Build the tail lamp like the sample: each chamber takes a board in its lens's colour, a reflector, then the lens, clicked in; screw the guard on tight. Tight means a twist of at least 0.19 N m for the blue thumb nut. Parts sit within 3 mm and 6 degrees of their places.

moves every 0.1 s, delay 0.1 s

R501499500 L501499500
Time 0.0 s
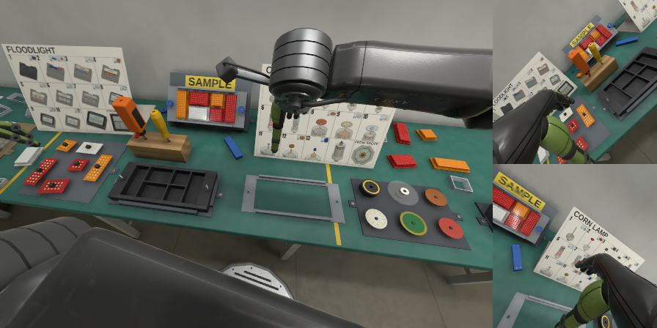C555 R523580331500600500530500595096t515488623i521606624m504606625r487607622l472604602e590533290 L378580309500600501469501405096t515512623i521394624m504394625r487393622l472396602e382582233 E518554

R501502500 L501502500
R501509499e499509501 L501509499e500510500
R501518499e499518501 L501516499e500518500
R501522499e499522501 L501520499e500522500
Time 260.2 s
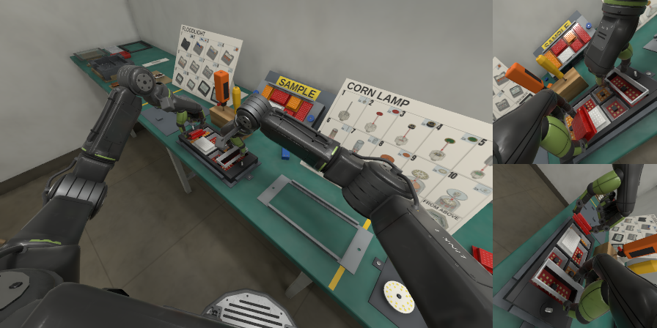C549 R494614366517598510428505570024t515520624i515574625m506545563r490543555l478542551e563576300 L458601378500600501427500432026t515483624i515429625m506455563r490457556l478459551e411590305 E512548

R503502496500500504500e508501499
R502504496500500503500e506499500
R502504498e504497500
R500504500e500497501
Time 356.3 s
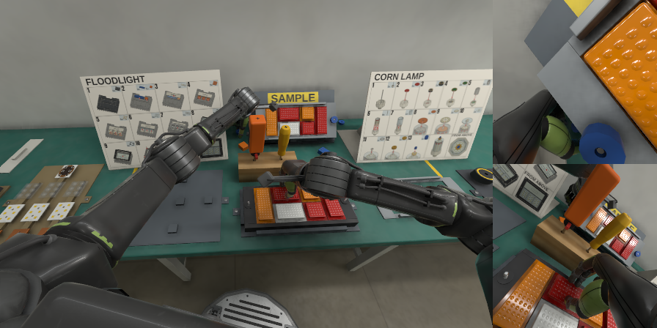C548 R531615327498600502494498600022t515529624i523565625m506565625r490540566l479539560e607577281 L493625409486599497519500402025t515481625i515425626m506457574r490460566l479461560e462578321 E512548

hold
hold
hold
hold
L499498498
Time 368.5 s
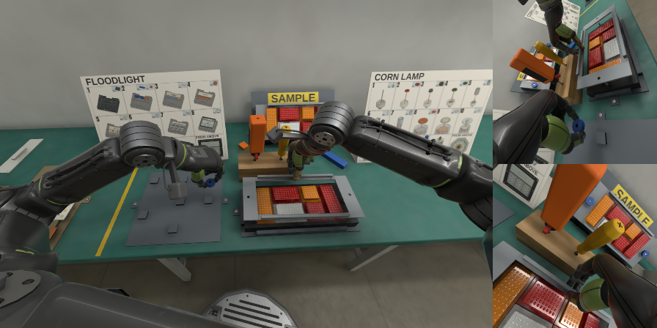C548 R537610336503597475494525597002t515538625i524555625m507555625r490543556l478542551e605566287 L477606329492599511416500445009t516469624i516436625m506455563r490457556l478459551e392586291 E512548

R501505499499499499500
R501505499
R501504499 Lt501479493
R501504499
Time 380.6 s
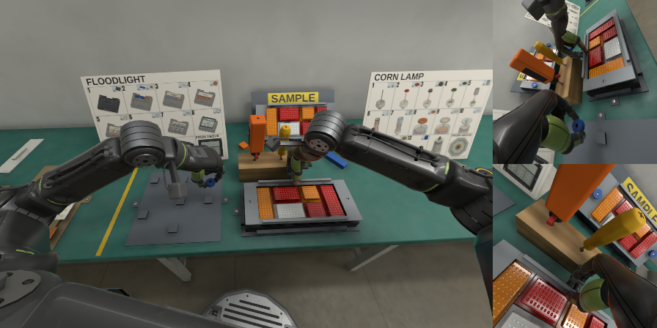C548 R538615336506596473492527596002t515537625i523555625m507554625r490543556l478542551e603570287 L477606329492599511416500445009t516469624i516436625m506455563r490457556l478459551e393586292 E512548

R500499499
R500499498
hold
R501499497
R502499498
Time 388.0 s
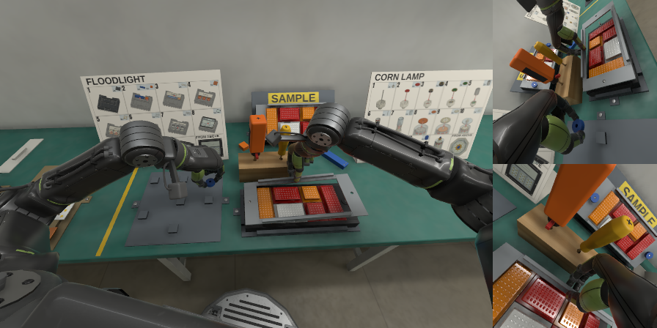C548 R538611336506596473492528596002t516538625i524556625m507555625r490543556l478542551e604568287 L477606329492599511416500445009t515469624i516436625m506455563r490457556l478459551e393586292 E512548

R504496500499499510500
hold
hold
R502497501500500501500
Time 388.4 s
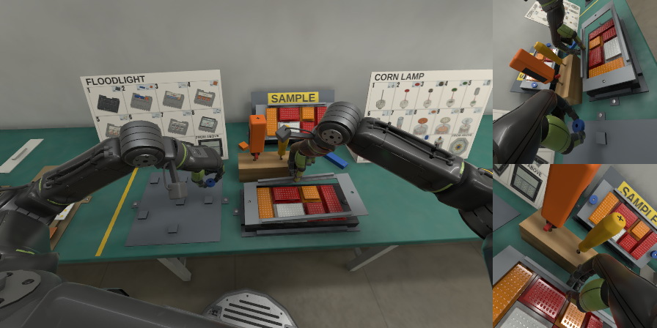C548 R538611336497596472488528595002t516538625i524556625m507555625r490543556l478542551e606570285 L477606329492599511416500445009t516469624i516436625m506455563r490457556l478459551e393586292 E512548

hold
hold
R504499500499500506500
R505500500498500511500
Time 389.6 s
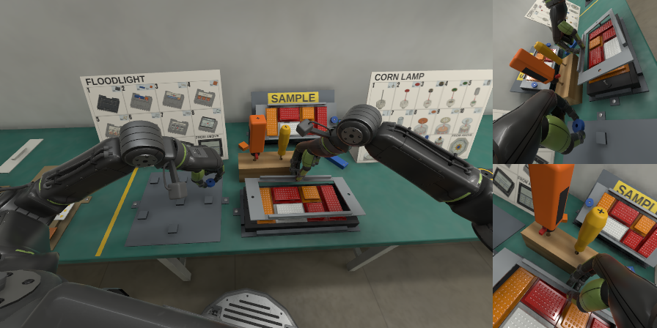C548 R539611336478593470482527595002t515538624i524555625m506555625r490543556l478542551e611574279 L477606329492599511416500445009t516469624i516436625m506455563r490457556l478459551e392586291 E512548

hold
hold
hold
R501499499
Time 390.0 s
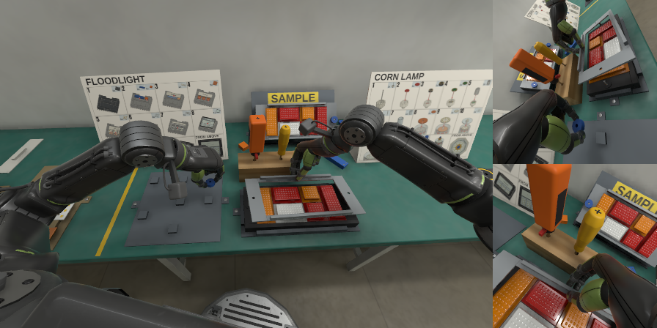C548 R539611336477593470482527595002t514538624i524555625m506555625r490543556l478542551e612574278 L477606329492599511416500445009t516469624i516436625m506455563r490457556l478459551e393586291 E512548

hold
R501500498
hold
R500499499
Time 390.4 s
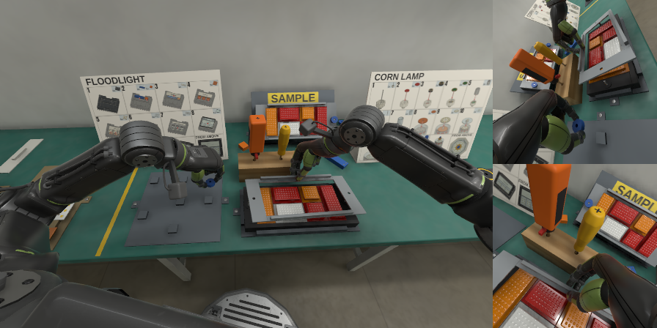C548 R539611336477593470482527595002t514538624i524555625m506555625r490543556l478542551e612574278 L477606329492599511416500445009t516469624i516436625m506455563r490457556l478459551e392586291 E512548

hold
hold
R499498498501502498500
R499498498502505495500
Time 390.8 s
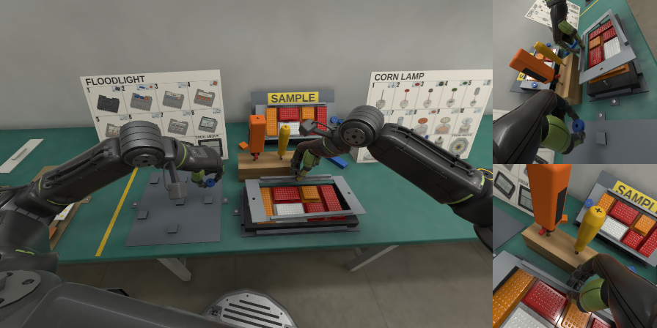C548 R539611336478593470482526595002t514538624i524555625m506555625r490543556l478542551e612575278 L477606329492599511416500445009t516469624i516436625m506455563r490457556l478459551e392586291 E512548

R498499498503506494500
R498499498503506494500
R499498498501504496500
Rt501524490m499489494
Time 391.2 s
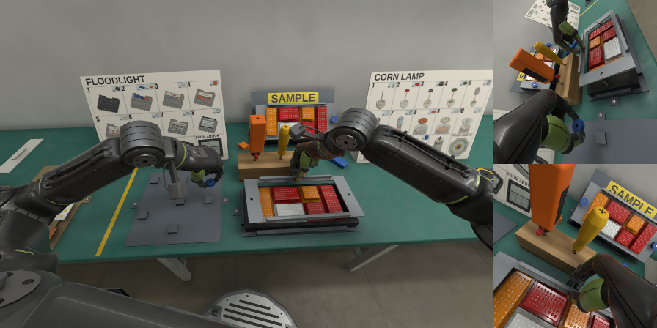C548 R539611336483596476492523597002t514538624i524555625m506556626r490543556l478542551e611573280 L477606329492599511416500445009t516469624i516436625m506455563r490457556l478459551e392586291 E512548

hold
R501499499500500500500
hold
R500499499
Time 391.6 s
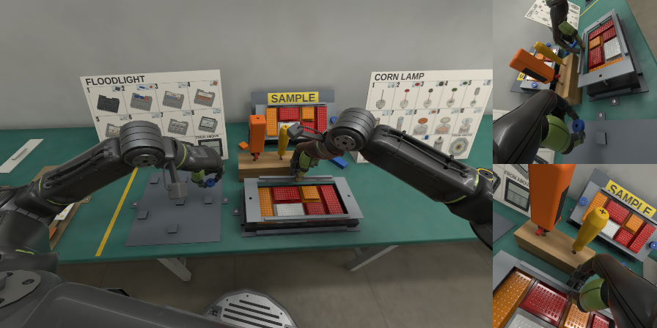C548 R539611336484596476493524597002t514538624i524555625m506556625r490543556l478542551e610573280 L477606329492599511416500445009t516469624i516436625m506455563r490457556l478459551e392586291 E512548

R499501499497501497500
R498502499494503494500
R499501499496502495500
hold
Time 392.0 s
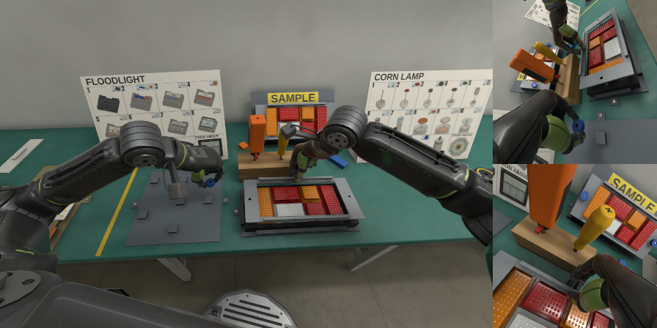C548 R538612335488595471497528596002t514538624i524555625m506556625r490543556l478542551e608572282 L477606329492599511416500445009t516469624i516436625m506455563r490457556l478459551e392586291 E512548

R501498499t502524490m500489495
hold
hold
R500499499
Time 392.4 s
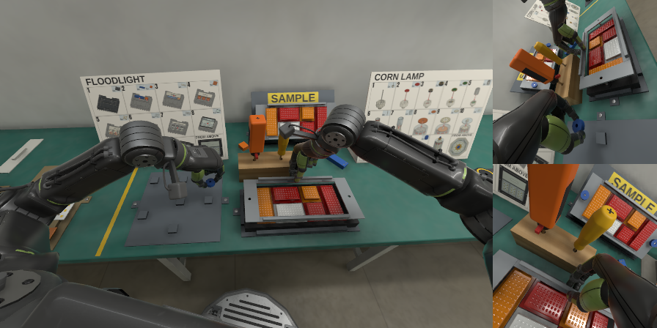C548 R538612336489595471497528596002t514538624i524555625m507556625r490543556l478542551e607572283 L477606329492599511416500445009t516469624i516436625m506455563r490457556l478459551e392586292 E512548

R500499499500500499500
R500500498502500499500
R500500498504500499500
R500501498504500499500
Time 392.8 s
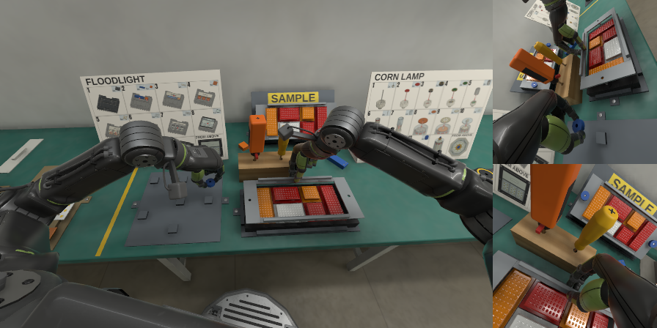C548 R538612335490596474497526596002t514538624i524555625m507556625r490543556l478542551e607572283 L477606329492599511416500445009t516469624i516436625m506455563r490457556l478459551e393586291 E512548

R500502498504500500500
R501503498503500500500
R501503498502500500500
R500503498t503524489
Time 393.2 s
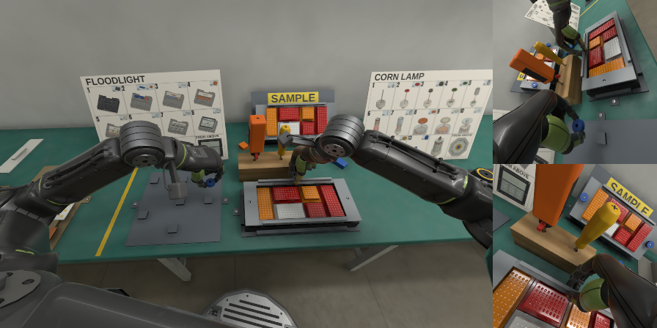C548 R538614335490597479497521598002t514538624i524555625m507556625r490543556l478542551e608573282 L477606329492599511416500445009t516469624i516436625m506455563r490457556l478459551e392586291 E512548

R500502499501500500500
hold
hold
hold
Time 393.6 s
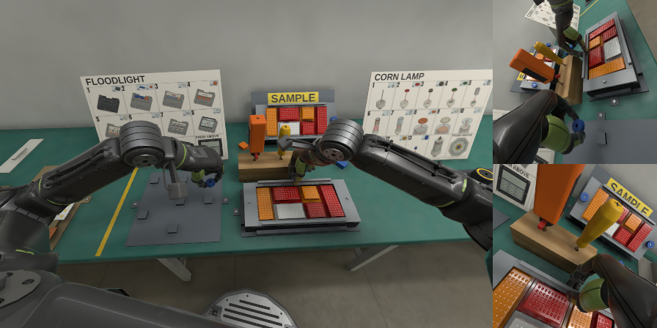C548 R538615335490598480497520598002t515538624i524555625m507556625r490543556l478542551e609574281 L477606329492599511416500445009t516469624i516436625m506455563r490457556l478459551e392586291 E512548

hold
hold
hold
R500498499
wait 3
R501498499501500500500
R501499498504500500500e504499497
R501500497506500501500e506500494
R501501498507500501500
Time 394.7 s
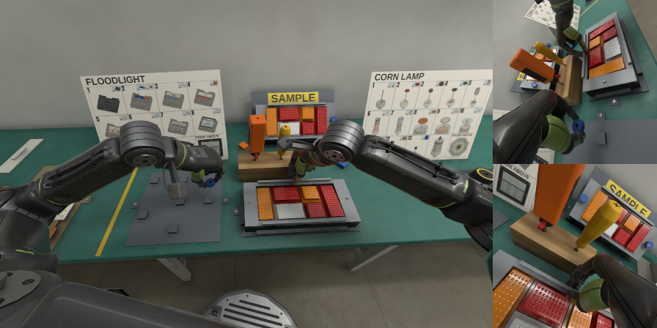C548 R538615335490598483497517598002t515538624i524555625m507556625r490543556l478542551e609574280 L477606329492599511416500445009t516469624i516436625m506455563r490457556l478459551e393586291 E512548

R501502498506500500500
R500502498505500500500
R500502498504501500500t503523490i498492497m498488494
R500503499
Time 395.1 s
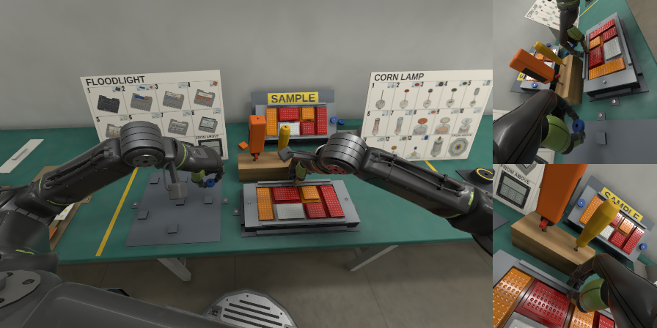C548 R538616335490599492497508600002t515539624i524555625m507556625r490543556l478542551e611576278 L477606329492599511416500445009t516469624i516436625m506455563r490457556l478459551e392586291 E512548

R500499499499500500500
hold
hold
hold
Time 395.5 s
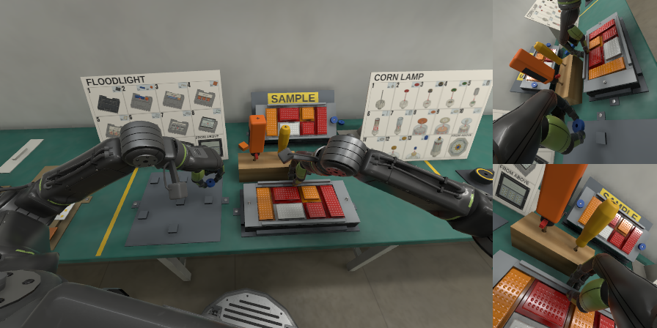C548 R538616335489599493498507600002t515539624i523556625m506556625r490543556l478542551e611576278 L477606329492599511416500445009t516469624i516436625m506455563r490457556l478459551e393586292 E512548

hold
hold
R501499499501500500500t502514495i499495498m499492496 L509500495500503500500
Rt500502500i500499500m500499500 L520502490500506500500
R501498499t500498500i500502500m500502500 L531503485500509500500t502481494i502520493
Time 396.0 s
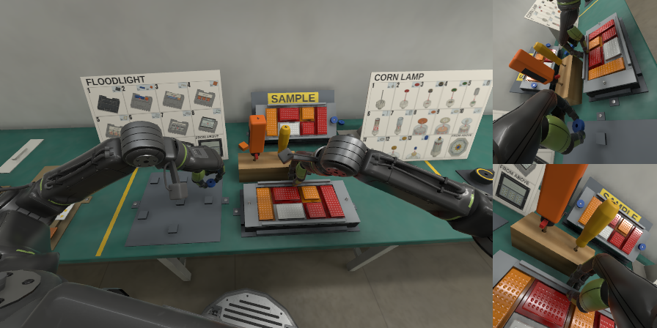C548 R538616335489599493498506600002t515539624i523556625m506556625r490543556l478542551e612576278 L478606328492599511416500446009t516469624i516436625m506455563r490457556l478459551e394587292 E512548

Rt500497500i500504500m500504500 L538503483501511500500
R500495499t500495500i500506500m500505500r500499501l500499501 L540504481501512500500
R500490499t500495500m500504500r500499502 L538504482500511500500
R500485498i500502500r500498506l500499504 L529503486500508500500
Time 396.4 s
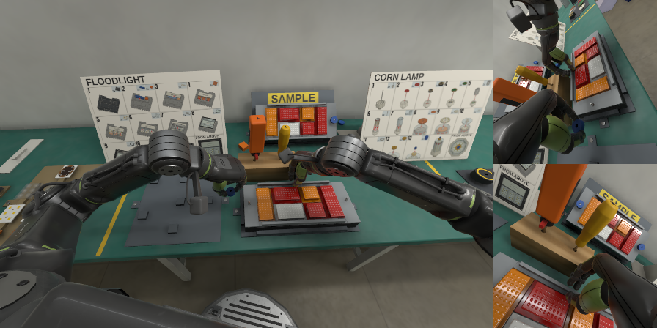C548 R538615335489599494498506600010t515535624i523560625m506560626r490543556l478542551e611576278 L493608322494599513408500460009t516469624i515436625m506455563r490457556l478459551e406593300 E512548

R500482498r500499504l501497505 L520501490500506499500
R500485499l501499506 L509500495
R499490499r500498503 Lt501482494i503519493
Rr500498503l500501503 L500499499
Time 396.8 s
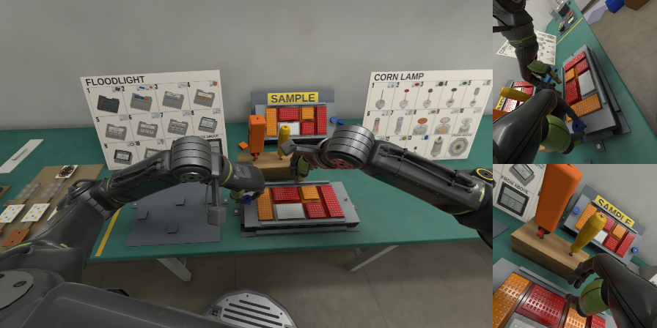C548 R538609335489599494498506600015t515532624i523562625m506563626r490541561l478539556e611573279 L502609318496599513405500469009t516469624i515436625m506455563r490457556l478459551e414596304 E512548

Rr500499503 L500499499
Rl501500501
Rr500501501
Rr500501501
Rr500501501l500499500 L501501500
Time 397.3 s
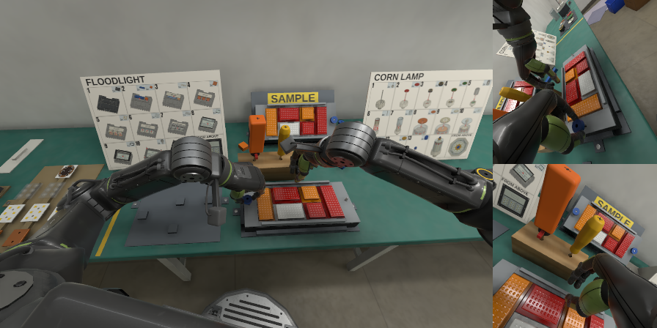C548 R538608335489599494498506600015t515532624i523562625m506563626r490540565l479540559e611573279 L502610318496599513405500469009t516469624i515436625m506455563r490457556l478459551e414596304 E512548

L501503501
Rr500500501 L502504502501501500500
L502504502
L501504501
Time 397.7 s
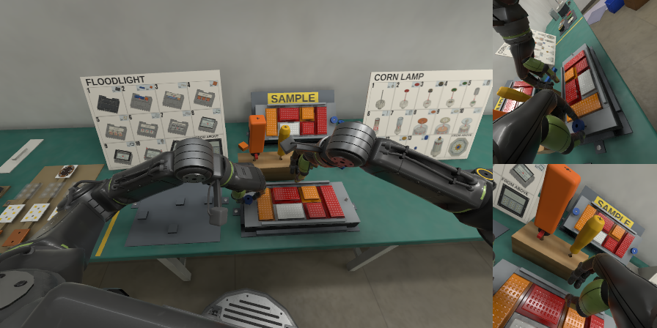C548 R538608335489599494498506600015t515532624i523562625m506563626r490540566l478539559e611573279 L503611319496599514405500469009t516469624i515436625m506455563r490457556l478459551e415597304 E512548

L501504501
L501504502
L501504501
L500504500
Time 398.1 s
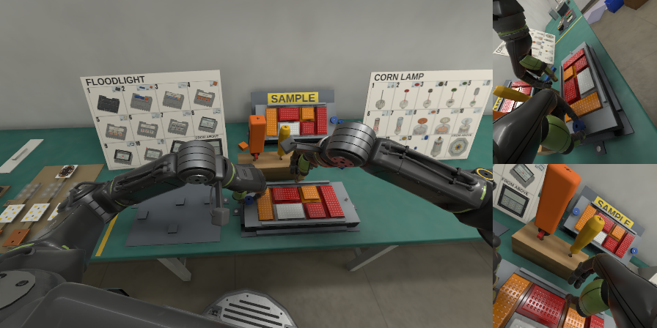C548 R538608335489599494498506600015t515532624i523562625m506563626r490540566l478539559e611573279 L504613319496599514405500469009t516470624i515437625m506455563r490457556l478459551e415598303 E512548

L500505500
L500505500
L500499500500500500500t499481494i503518494
hold
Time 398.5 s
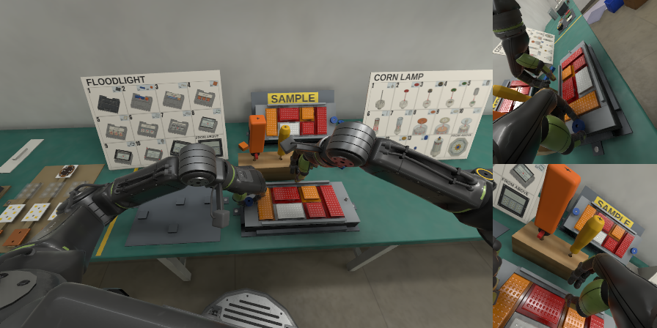C548 R538608335489599494498506600015t515532624i523562625m506563626r490540566l478539559e611573279 L504615319496599514405501470009t517470624i515437625m506455563r490457556l478459551e414598302 E512548

L500499501
hold
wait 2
R510498493 L500499501t499484495i503515495
R521498487501500499500 L500497501t499493498i501507498
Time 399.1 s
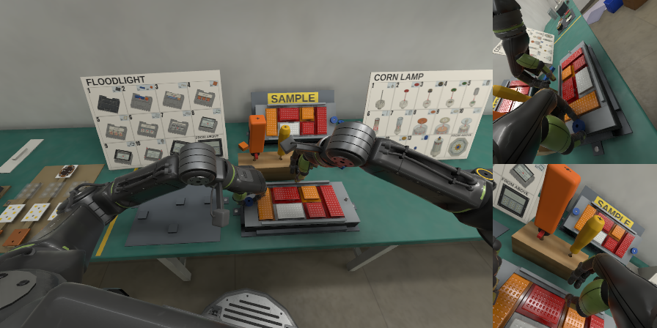C548 R538608335489599494498506600015t515532624i523562625m506563626r490540566l478539559e611573279 L504615319496599513405500470009t516470624i515437625m506455563r490457556l478459551e414598303 E512548

R532497480502500498500 L501494501t500501500i500499500
R539497476502500497500 L500490501t500503500i499497500
R542496474501500497500 L500484500t499504500i499495500
R542496474501500497500 L500479499t499507500i500492500m500501504r500502503l500500502
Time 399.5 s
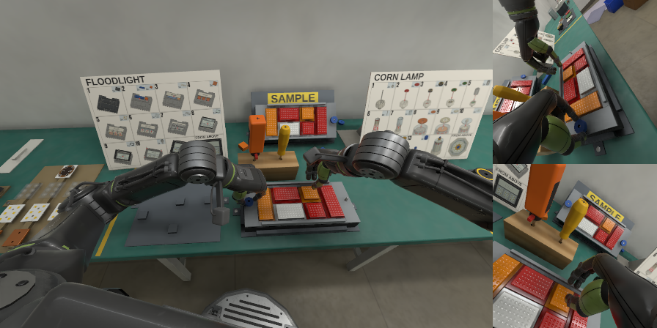C548 R551608327492600496498504600015t515532624i523562625m506563626r490540566l478539559e621571267 L504613320496599513405500470013t517473624i515436625m506455563r490457556l478459551e415597303 E512548

R543496473501500497500 L500471499t499506500m500502507r500501503l500501503
R543496474501500497500 L499462499t499504500m500501509r500502506l501502506
R543496474502500498500 L498454499r500501504
R541497475502500498500 L496450499m500499504l500500503
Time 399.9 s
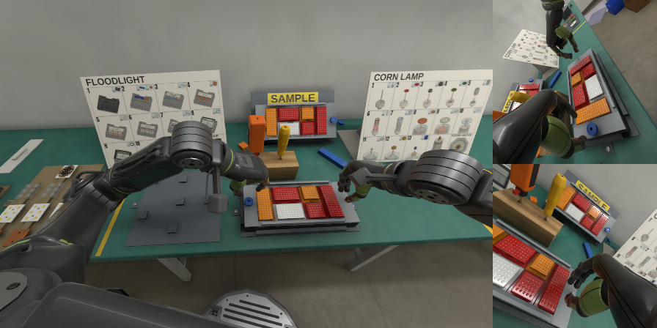C548 R570606317497600498498502600015t515532624i523562625m506563626r490540566l478539559e632567246 L504601320496599514405501470022t516479624i515428625m506457569r490458560l478460555e418592309 E512548

R535497478501500498500 L486452497498500500500i500499500r500500502l500500502
R526497484500500498500 L473459494m500500502r500500502l500500502
R513497491 L459474491497500499500r500500502
R502498497500500499500 L450488489497500499500r500500502
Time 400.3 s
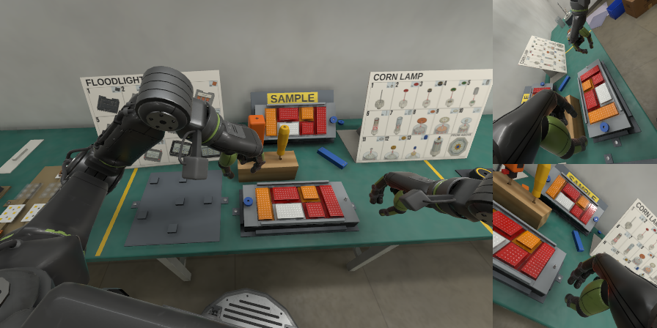C548 R585605308499600500498500600015t515532624i523562625m506563626r490540566l478539559e636560225 L498581318497599512405501470023t515480624i515427625m506456574r490459563l478461558e418580315 E512548

L446496489497500500500
L446499489497500500500r500501501e449500459
R500499499 L448501488497500499500r500501501
L449501488497500499500e450495442
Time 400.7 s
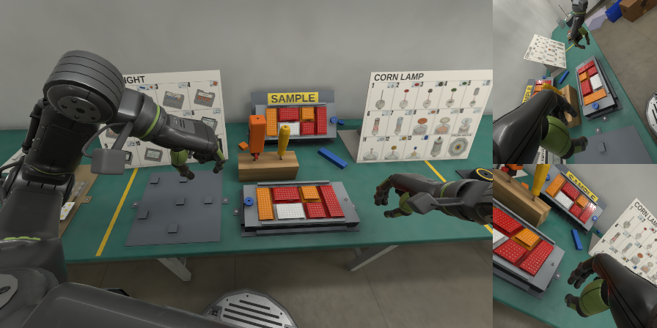C548 R586605307500600500498500600015t515532624i523562625m506563626r490540566l478539559e636559224 L477577314498600508405501469023t515480624i515427625m506457574r490459565l478461559e398579302 E512548

L453501489e466501449
L457503491498500500500e483513459
L460509492497501500500e497529468
L463522493497501500500e506541467
